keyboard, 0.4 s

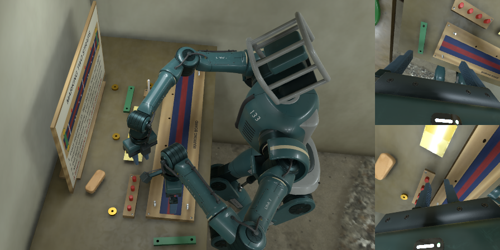R -99 1349 917, 1 100 -1, 82 0 57, 31. L 12 1255 723, -1 100 0, -9 0 100, 110. Base. Camera 2262, 4 78 62, 100 -5 0

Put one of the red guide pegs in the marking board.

R> a13 f26 s27 e7
